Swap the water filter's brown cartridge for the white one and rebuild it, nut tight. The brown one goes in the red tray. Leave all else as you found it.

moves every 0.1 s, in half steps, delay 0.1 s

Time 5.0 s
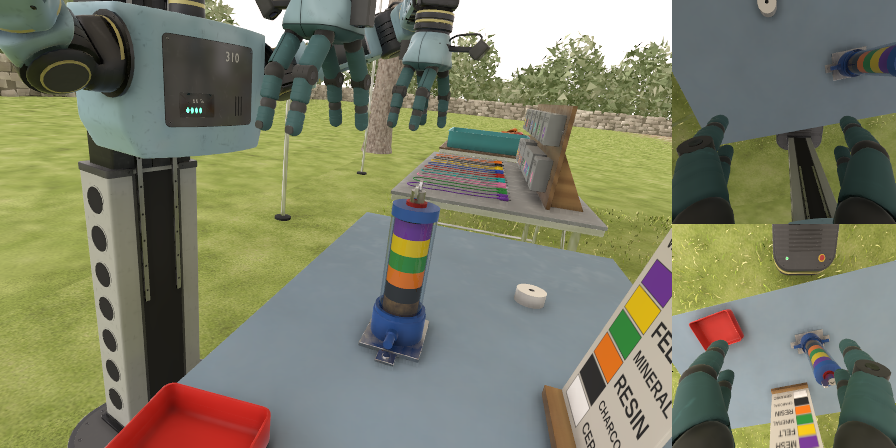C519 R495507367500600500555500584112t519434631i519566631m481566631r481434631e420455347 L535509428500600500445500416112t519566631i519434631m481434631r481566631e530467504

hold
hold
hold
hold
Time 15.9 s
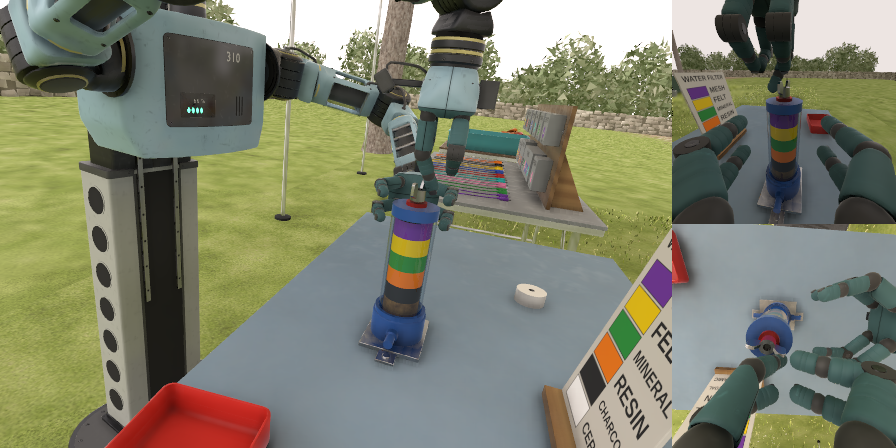C519 R530524379500600500529500596000t501496634i519513606m481513606r481487606e454467364 L530538393480500402402500520076t519546631i519454631m481454631r481546631e532507517

R453498493t499504498
R465500488t499503498
R480500490
Rt499499500
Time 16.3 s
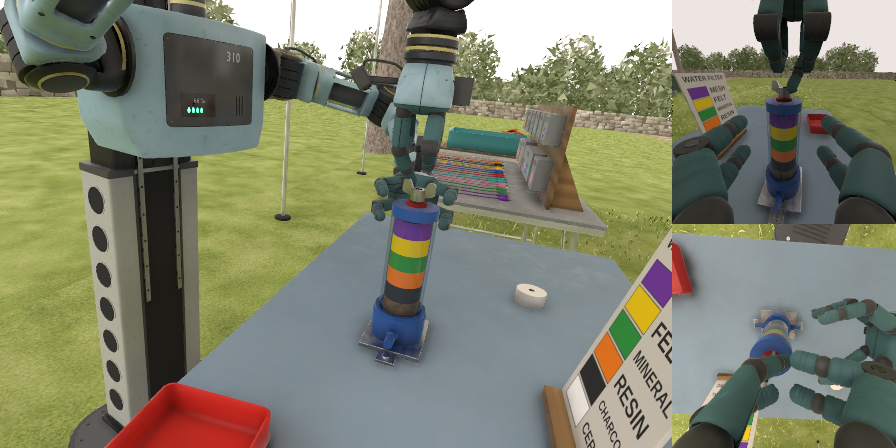C519 R524523379500600500529500596000t501503631i519513606m481513606r481487606e449465360 L530537394480500402402500520076t519546631i519454631m481454631r481546631e532507517

hold
hold
R491500483t499496501
R489500468t499495501
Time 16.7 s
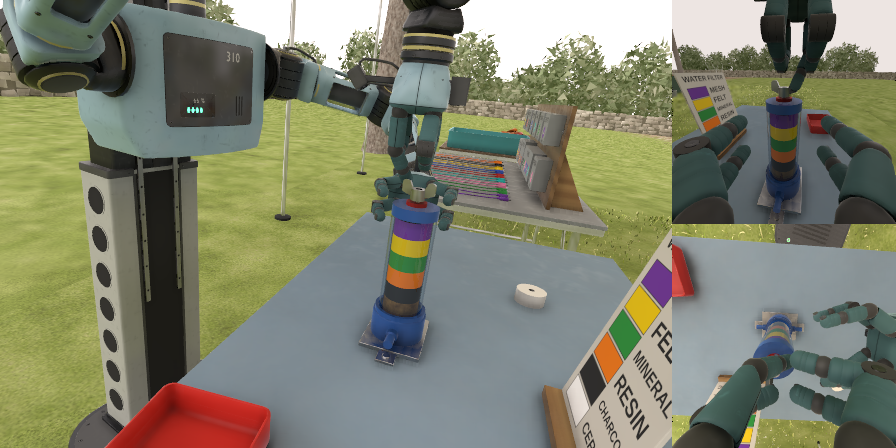C519 R524523379500600500529500596000t501504631i519513606m481513606r481487606e449465360 L530537394480500402402500520076t519546631i519454631m481454631r481546631e532507517

R493498456
R504498454t499495502
R521500461
R533498473
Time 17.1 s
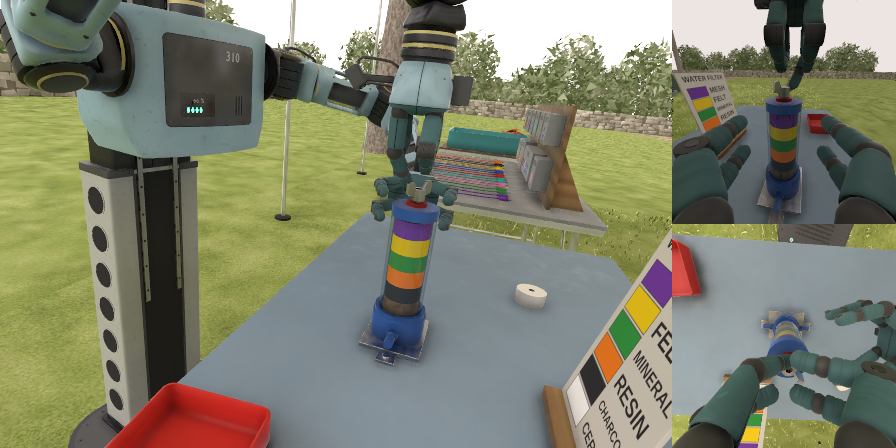C519 R523523372500600500529500596000t502502631i519513606m481513606r481487606e448466358 L530537393480500402402500520076t519546631i519454631m481454631r481546631e532507517

R541500490t499495501
R541498506
R535498523t499499500
R525498536t499500500
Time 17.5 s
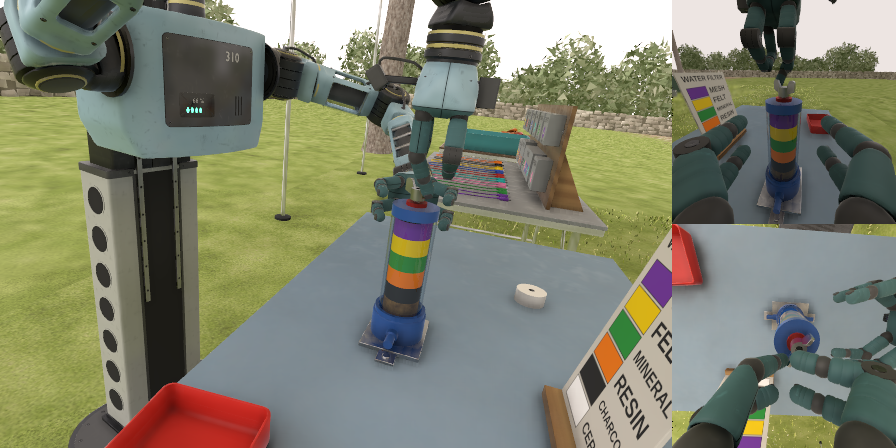C519 R530523370499600500529500596001t501496634i519513606m481513606r481487606e454469364 L530538393480500402402500520076t519546631i519454631m481454631r481546631e532507517

R509498543
R494498545t499503499
R476498539
R464498530t499505498
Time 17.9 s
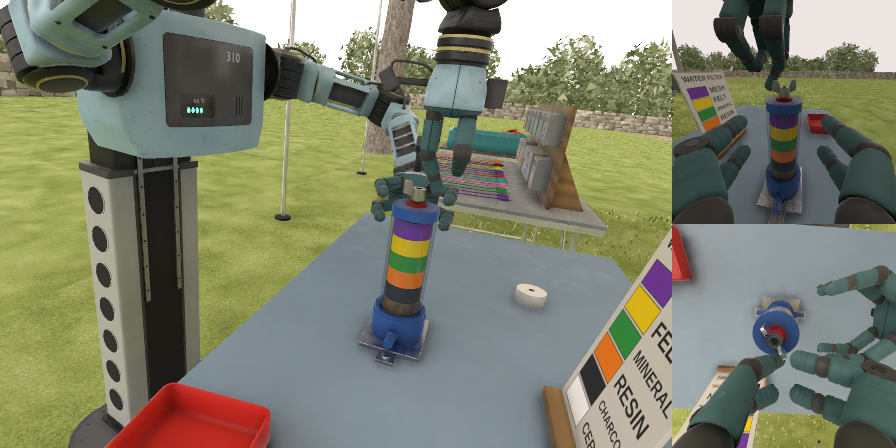C519 R532523377500600500529500596003t501494634i519513606m481513606r481487606e456468366 L530537393480500402402500520076t519546631i519454631m481454631r481546631e532507517

R454498514t499506498
R451498501t499506498
R455498482t500505498
R466500468
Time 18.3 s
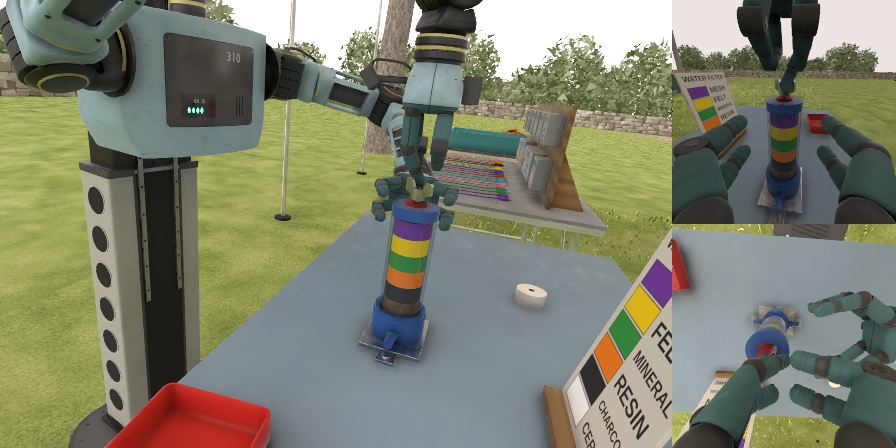C519 R525523380500600500529500596000t501502632i519513606m481513606r481487606e450465360 L530537394480500402402500520076t519546631i519454631m481454631r481546631e532507517

R482500456t500501499
R497500454t500500499
R514500457
R528498465t499497501
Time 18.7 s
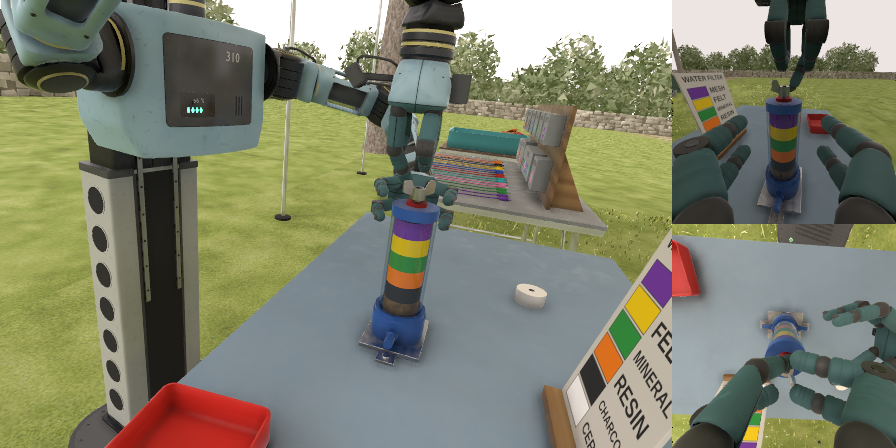C519 R523523373500600500529500596000t502508629i519513606m481513606r481487606e448466358 L530537394480500402402500520076t519546631i519454631m481454631r481546631e532507517

R539500481t498494502
R545500494t497492503
R548502510t497491503
R543504521t496489504
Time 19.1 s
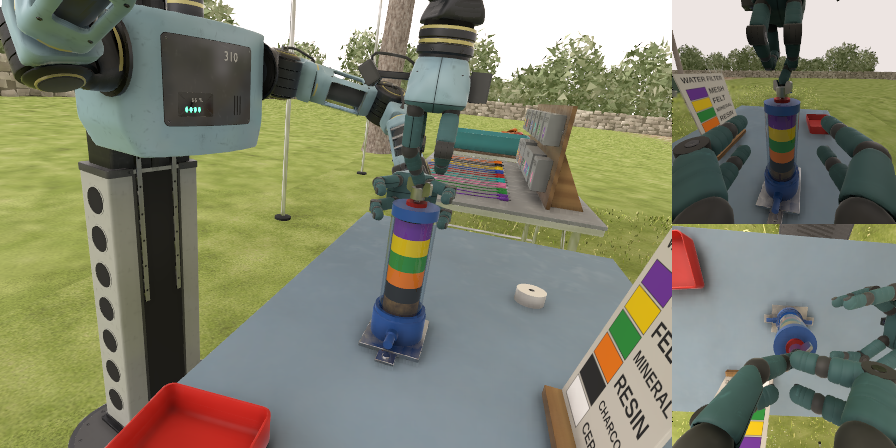C519 R527522371499600501529500596000t506510629i519513606m481513606r481487606e454469363 L529537394480500402402500520076t519546631i519454631m481454631r481546631e532507517

R533508531
R523512539t491490501
R509514540t490492499
R495516536t490496498e485482491
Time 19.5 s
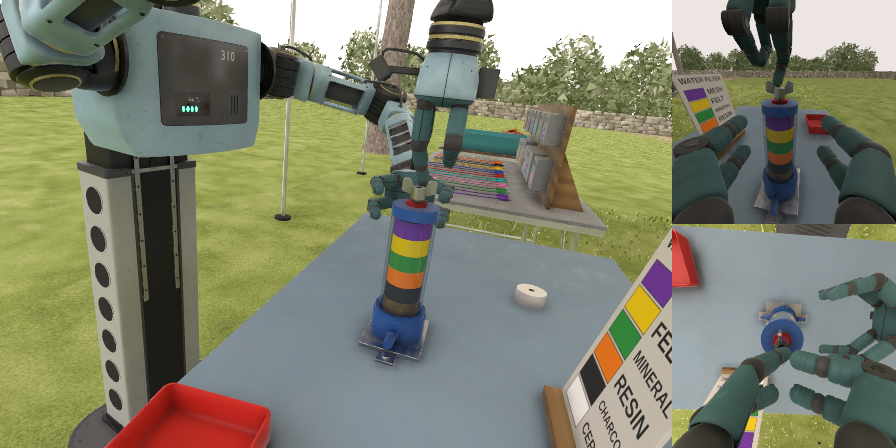C519 R529520376499600500529500596001t507495636i519513606m481513606r481487606e456468366 L529537393480500402402500520076t519546631i519454631m481454631r481546631e532507517

R481518524t492500497
R471516510t493505496
R465512493t495508495
R460510481t495508495
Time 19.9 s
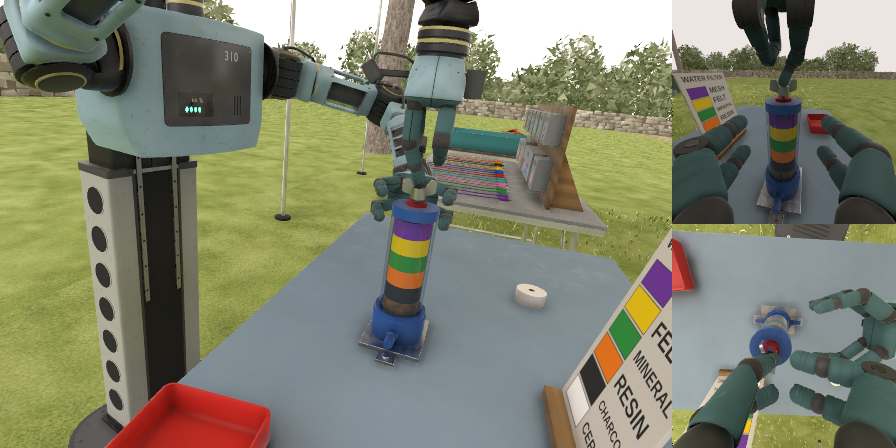C519 R527521379500600499529501596007t500490636i519513606m481513606r481487606e451464362 L531538393480500402402500520076t519546631i519454631m481454631r481546631e533507517

R464508471t496507495
R469506465t497504495
R484504465t497500496
R500502465t497497498
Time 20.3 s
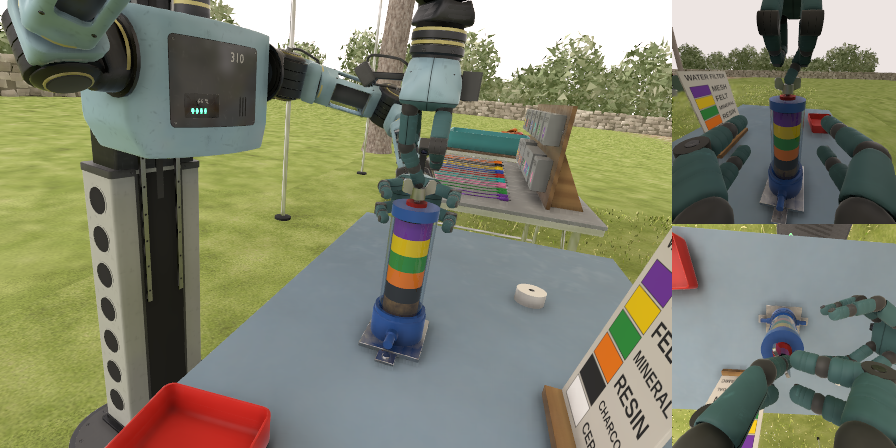C519 R526522374501600500529500596000t500507630i519513606m481513606r481487606e448464358 L531538394481500402402499519076t519546631i519454631m481454631r481546631e532507518

R517500475t497496498
R533504485t497493500
R543506502t496490502
R540502519t498494503
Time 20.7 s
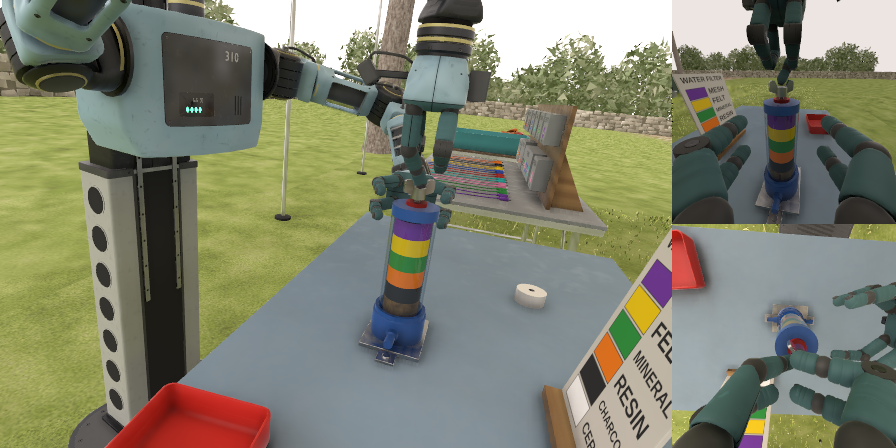C519 R528522370500600500529500596000t502504629i519513606m481513606r481487606e453468362 L529537393480500402402500520076t519546631i519454631m481454631r481546631e532507517

R526498530t499497502
R512496526
R502498504
R497498482
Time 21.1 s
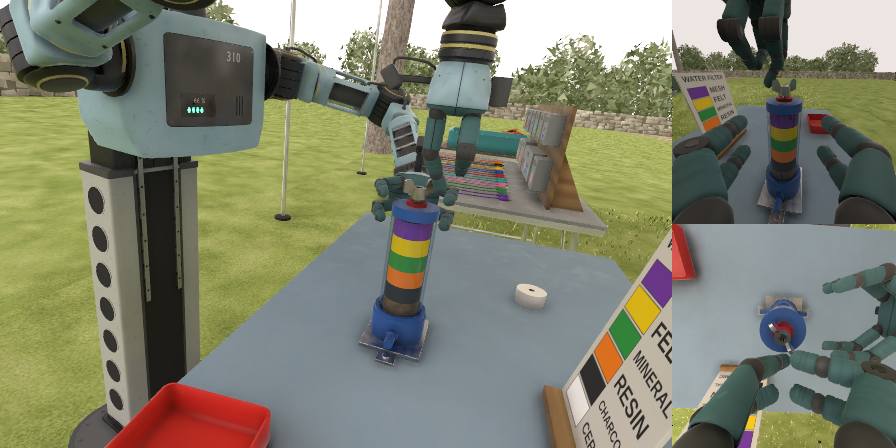C519 R533522374499600500529500596000t501500632i519513606m481513606r481487606e457469367 L530537394480500402402500520076t519546631i519454631m481454631r481546631e532507517

R495492474
R492482479 L498500499
R492468490
R492462498
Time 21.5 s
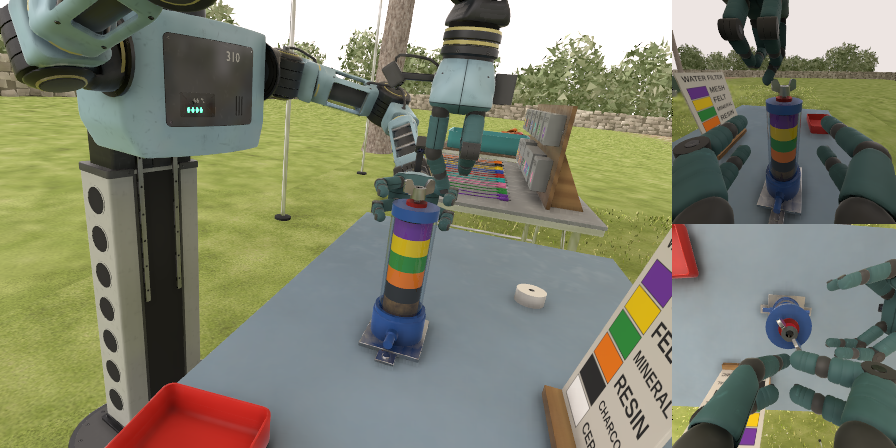C519 R533521370500600500529500596000t501500632i519513606m481513606r481487606e456469366 L530538393480500402402500520076t519546631i519454631m481454631r481546631e532507517

R494470506
R493486512
R492498516
R491500515
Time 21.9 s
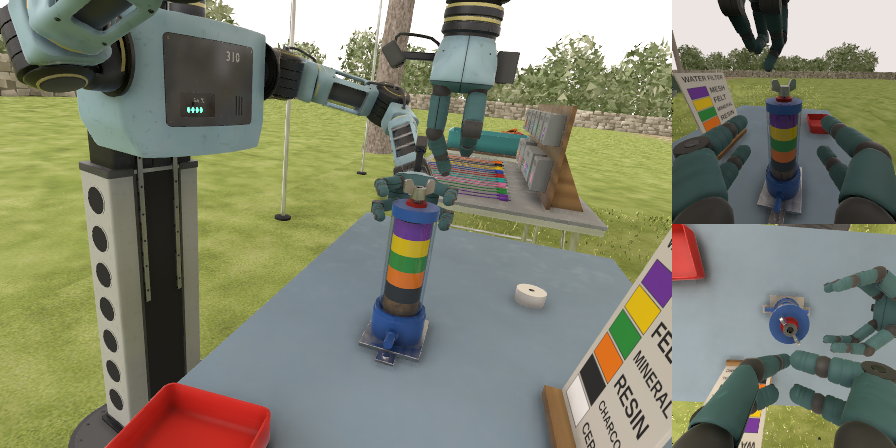C519 R532517371500600500529500596000t501500632i519513606m481513606r481487606e455467366 L530537394480500402402500520076t519546631i519454631m481454631r481546631e532507517

R493500512
hold
hold
hold
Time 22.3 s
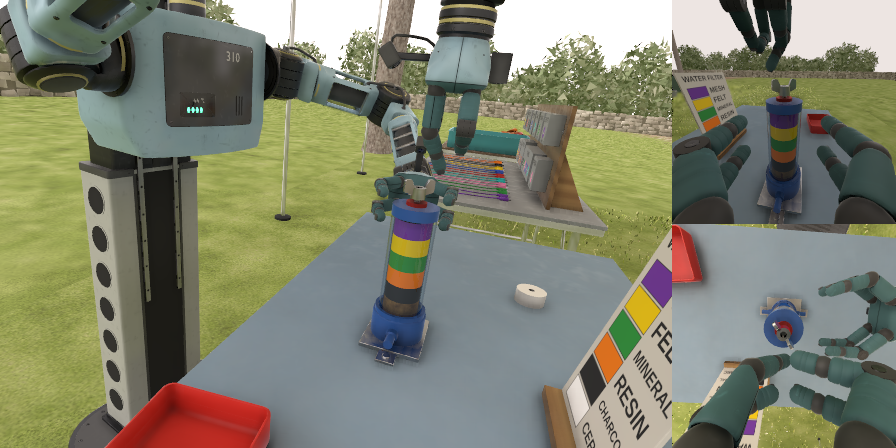C519 R532517373500600500529500596000t501500632i519513606m481513606r481487606e455467366 L530537394480500402402500520076t519546631i519454631m481454631r481546631e532507517

hold
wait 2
R490500505
R483502513
R471504525
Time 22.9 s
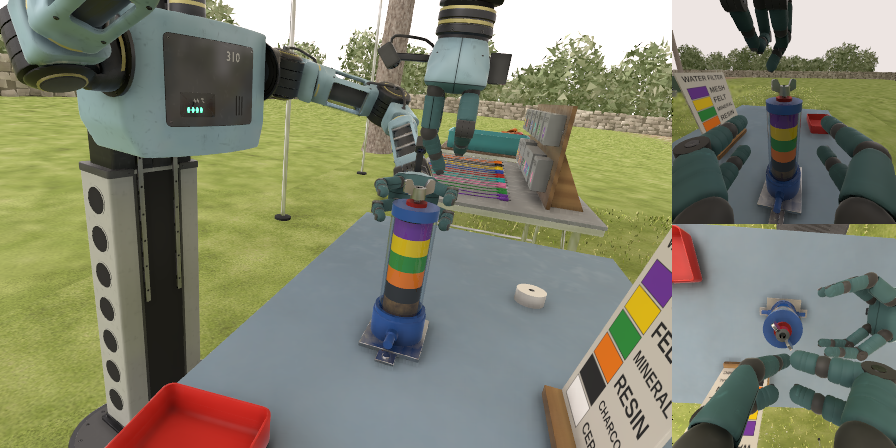C519 R531517374500600500529500596000t501500632i519513606m481513606r481487606e454466366 L530538393480500402402500520076t519546631i519454631m481454631r481546631e532507517

R463506531
R465516531
R472524523
R485528514
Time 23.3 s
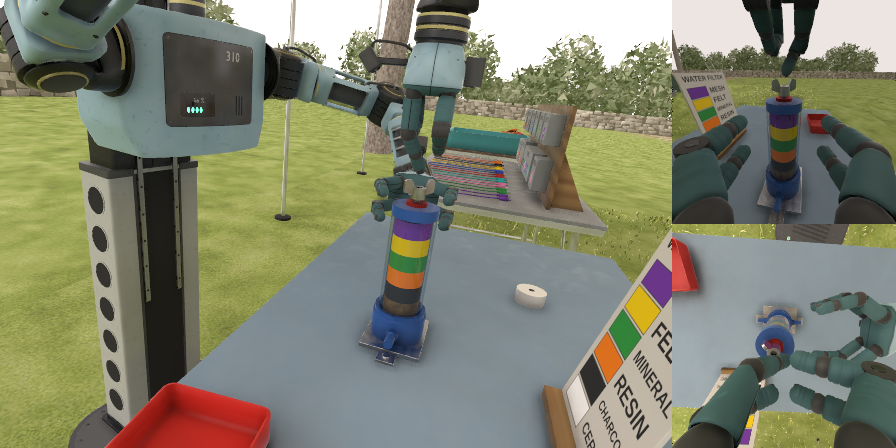C519 R526519379500600500529500596000t501500632i519513606m481513606r481487606e451464362 L530537394480500402402500520076t519546631i519454631m481454631r481546631e532507517

R491526504
R488516493
R481508484
R479500476
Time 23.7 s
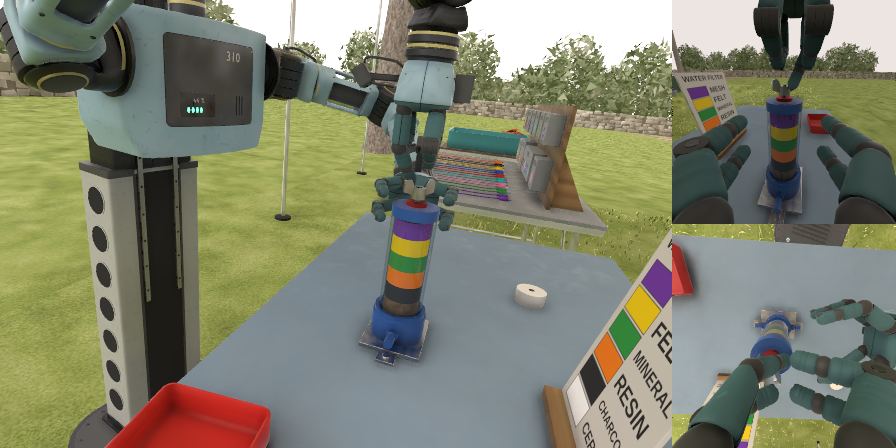C519 R524523379500600500529500596000t501500632i519513606m481513606r481487606e449465360 L530538394480500402402500520076t519546631i519454631m481454631r481546631e532507517

R482498471
R491498469
R500500469
R509500470t500499501
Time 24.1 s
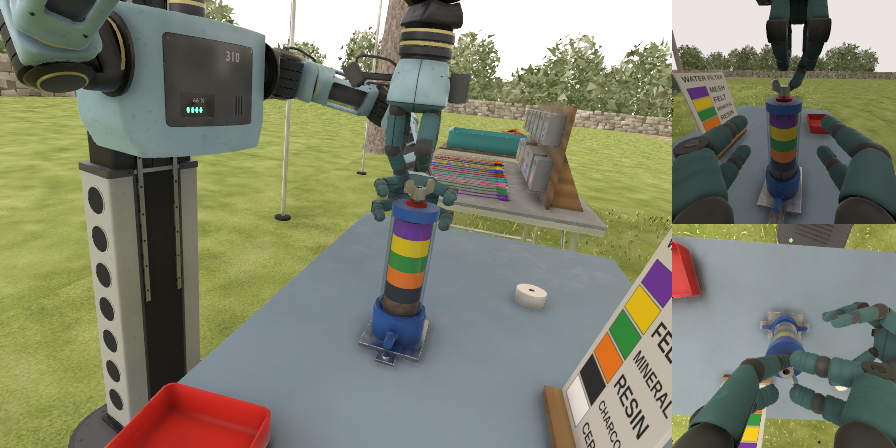C519 R522523374500600500529500596000t502502631i519513606m481513606r481487606e447465358 L530537394480500402402500520076t519546631i519454631m481454631r481546631e532507517

R515500472
R528498477
R537498485t499496501
R543498502t498497501
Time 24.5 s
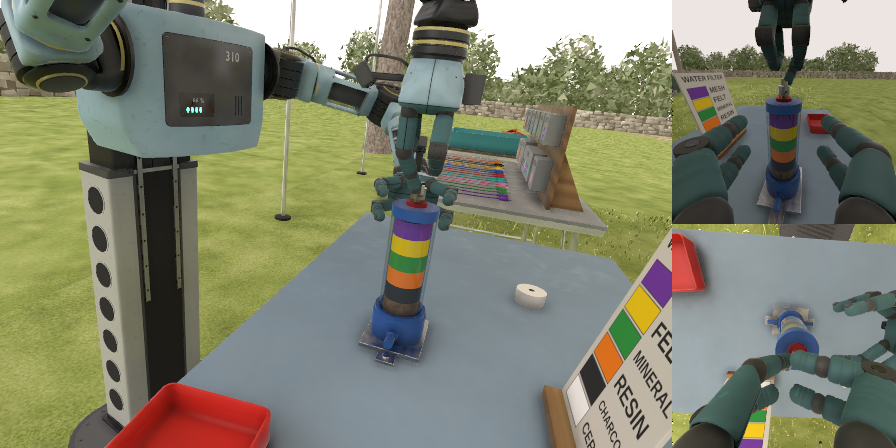C519 R526523370499600500529500596000t502501633i519513606m481513606r481487606e451467360 L530537393480500402402500520076t519546631i519454631m481454631r481546631e532507517

R541498517t498498500
R529500534
R516500543
R496500546
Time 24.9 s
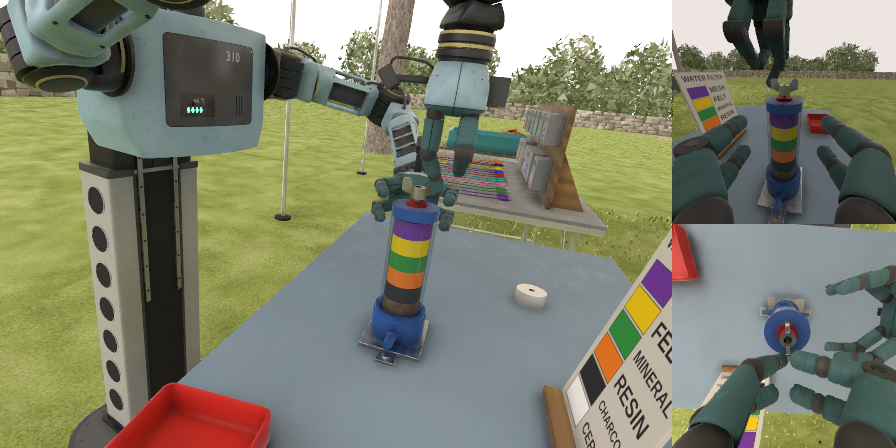C519 R533523374499600500529500596000t501497634i519513606m481513606r481487606e456469366 L530538393480500402402500520076t519546631i519454631m481454631r481546631e532507517

R480498544
R464498532t499503498e478476487
R457498521t499504498
R457500505t500504498
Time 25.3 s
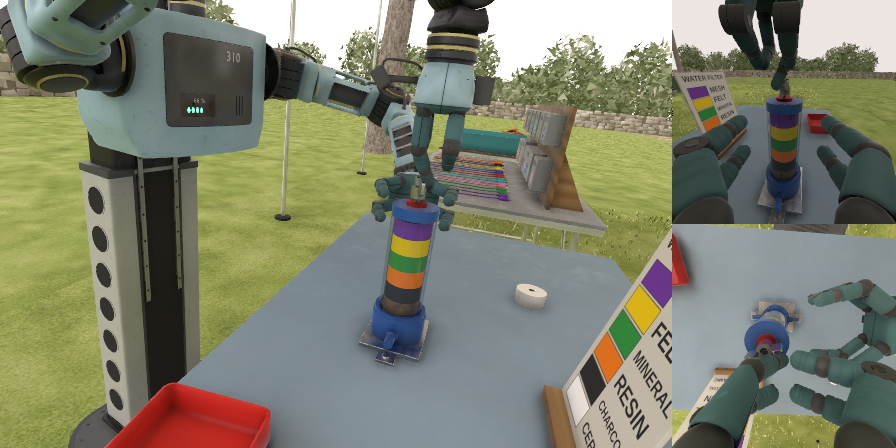C519 R529523380500600500529500596000t501499633i519513606m481513606r481487606e453466364 L530538394480500402402500520076t519546631i519454631m481454631r481546631e532507517

R468498499t500501499
R490500501
R510498511
R518490513t500500501
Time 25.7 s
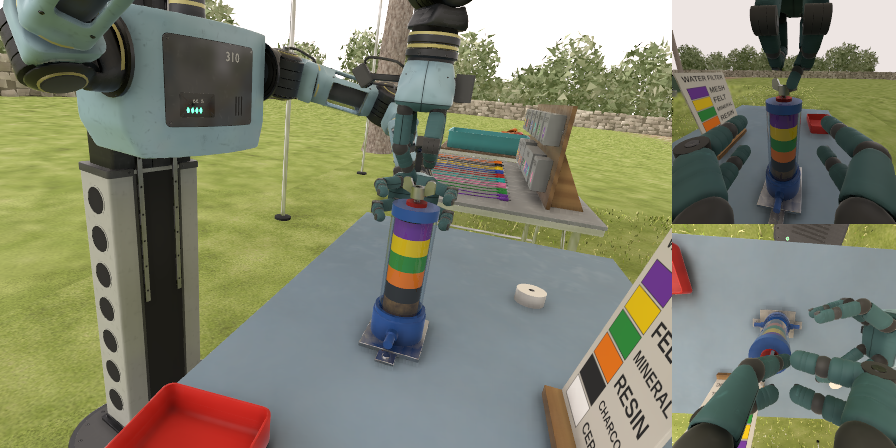C519 R526523380500600500529500596000t502500632i519513606m481513606r481487606e451465363 L530537393480500402402500520076t519546631i519454631m481454631r481546631e532507517

R517480510
R508468502
R501462498
R501470491
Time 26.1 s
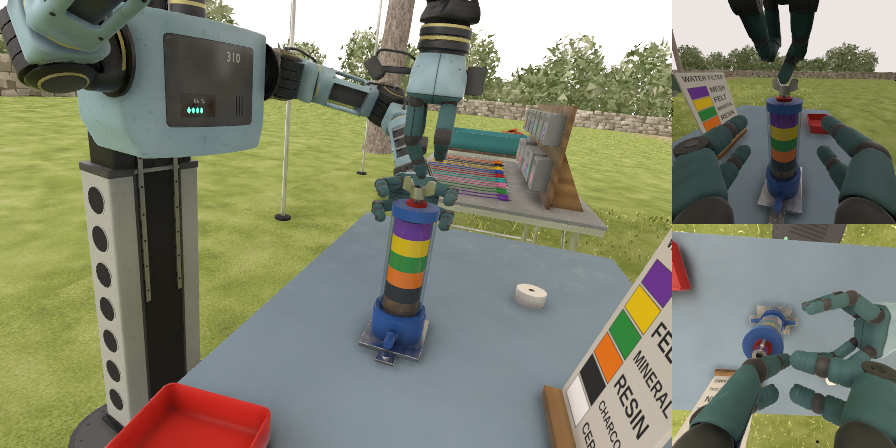C519 R529518382500600500529500596000t501501633i519513606m481513606r481487606e453464366 L530538394480500402402500520076t519546631i519454631m481454631r481546631e532507517

R503484483
R509496470
R511502458
R510502460
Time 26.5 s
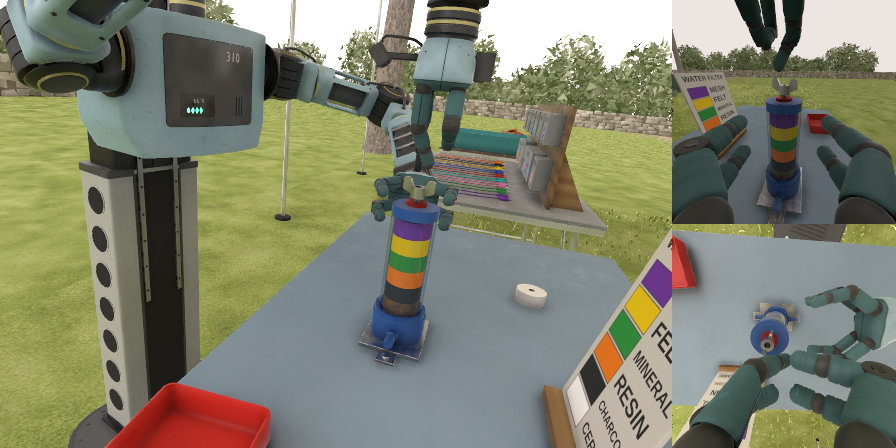C519 R530517377500600500529500596000t501501633i519513606m481513606r481487606e454465366 L530538394480500402402500520076t519546631i519454631m481454631r481546631e532507517

R508500467
hold
R500500493
hold
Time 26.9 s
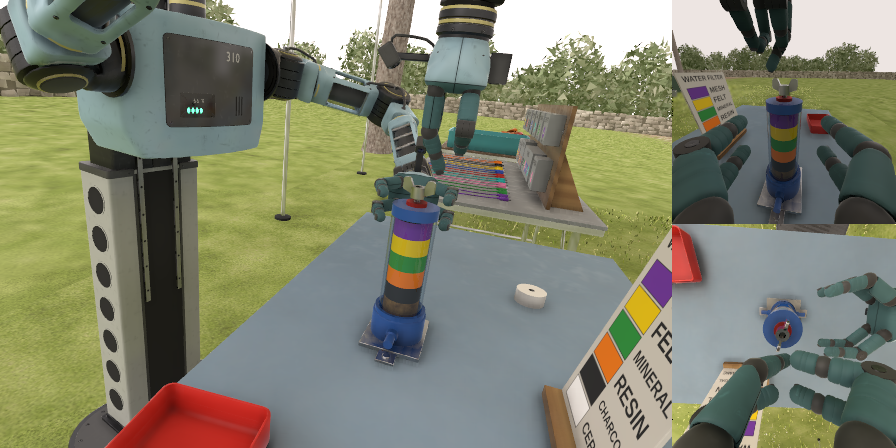C519 R532517373500600500529500596000t501501633i519513606m481513606r481487606e455467366 L530537394480500402402500520076t519546631i519454631m481454631r481546631e532507517

hold
hold
R496498500
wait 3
Rt500499500
Rt502490503i500505508m500505508r500495508
Rt505470505i500521521m500521521r500479521
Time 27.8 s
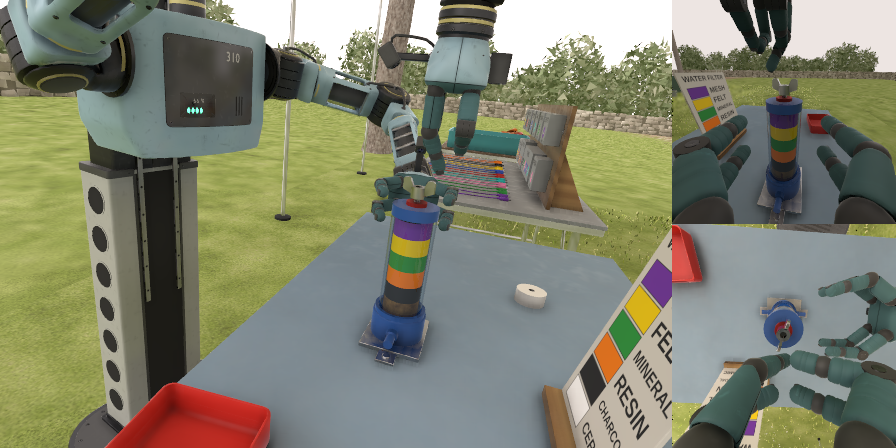C519 R531517373500600500529500596000t502499633i519513607m481513607r481487607e455466366 L530538393480500402402500520076t519546631i519454631m481454631r481546631e532507517

Rt513449503i500541526m500541526r500459526
Rt514446496i500548518m500548518r500452518
Rt510464495
Rt505482495i500520500m500520500r500480500
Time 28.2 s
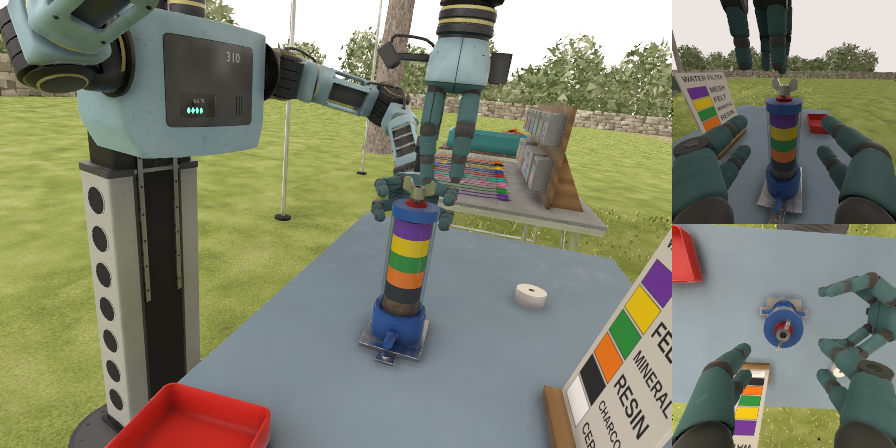C519 R531517373500600500529500596098t515443634i519558632m481558632r481442632e455466366 L530537393480500402402500520076t519546631i519454631m481454631r481546631e532507517

Rt503491497i500508499m500508499r500492499
hold
Rt502502499i500494500m500494500r500506500
R495500501500504500500t501510499i500488500m500488500r500512500
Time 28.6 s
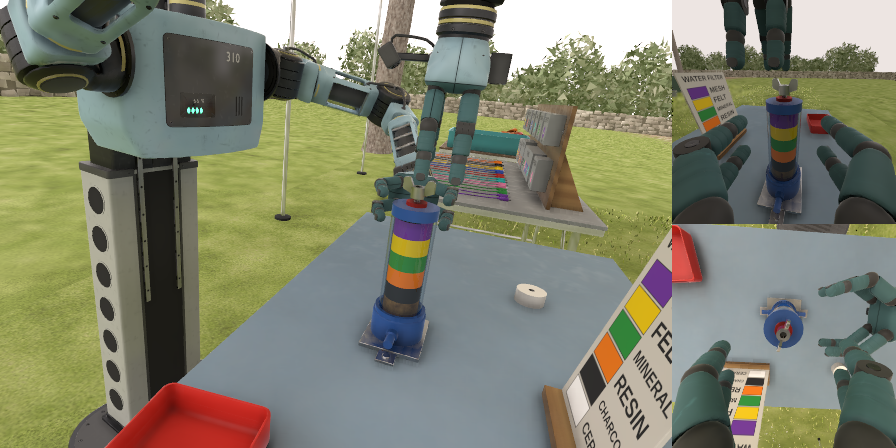C519 R531517373500600500529500596112t518436632i519565631m481565631r481435631e455466366 L530538394480500402402500520076t519546631i519454631m481454631r481546631e532507517

R490502501500512500500t500511500i500488500
R485506502500522500500t500510499i500489499m500490499r500510499
R479508504500532500500t500511500i500489500m500490500r500510500
R478510505500538500500t500511500i500488500m500489500r500511500
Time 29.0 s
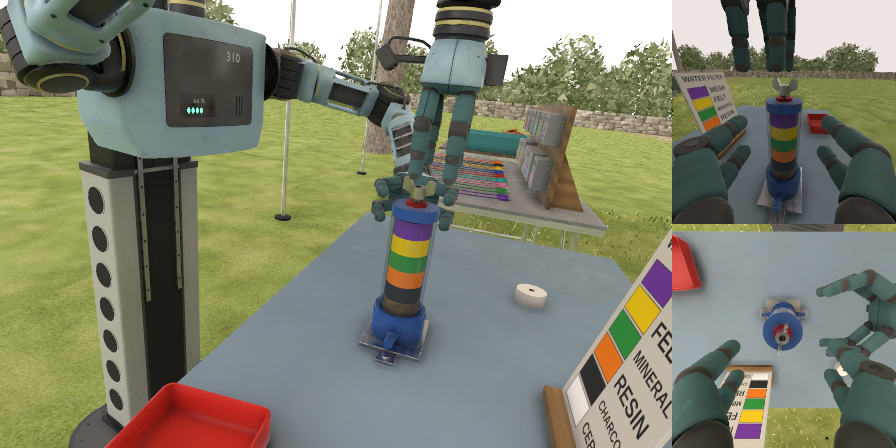C519 R530518374500600500539500592085t519450631i519551631m481551631r481449631e453466365 L530538394480500402402500520076t519546631i519454631m481454631r481546631e532507517

R476512504500538500500t500512500i500488500m500488500r500512500
R481516505501532498500t500511500i500488500m500489500r500511500
R485520502501522498500t500511500i500488500m500489500r500511500
R492522502t500512500i500488500m500489500r500511500
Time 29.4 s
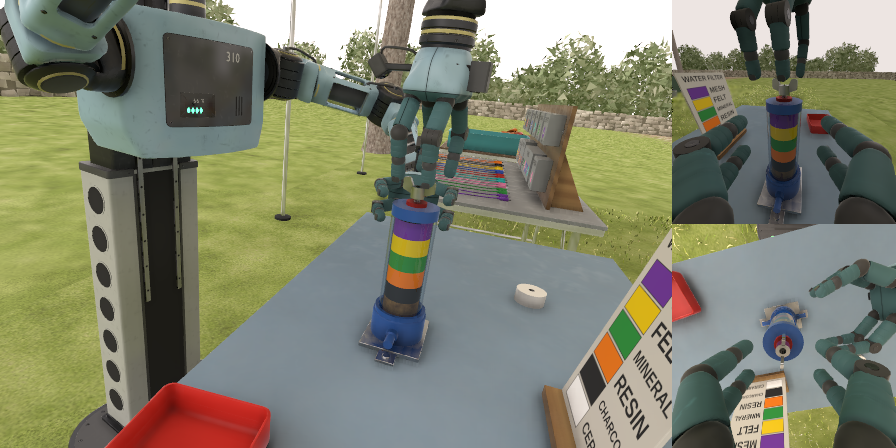C519 R527520375500600500556500583058t519463631i519537631m481539631r481461631e451464362 L530537394480500402402500520076t519546631i519454631m481454631r481546631e532507517

R496522500t500512500i500488500m500488500r500512500
Rt500512500i500488500m500488500r500512500
Rt500506500i500490500m500488500r500512500
R496500500t500506500i500494500m500494500r500506500
